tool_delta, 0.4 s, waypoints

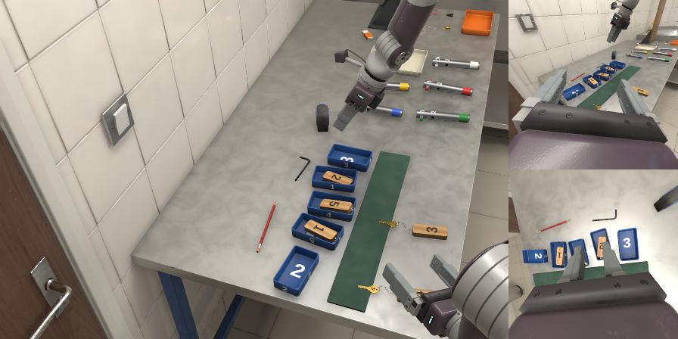R 146 781 1045, -47 88 8, 38 11 92, 34. L 214 769 581, -38 7 92, 90 28 34, 94. Camera 993, -6 66 75, 100 9 0

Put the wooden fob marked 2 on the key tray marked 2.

R485503568488500495500 L500500500500500500500
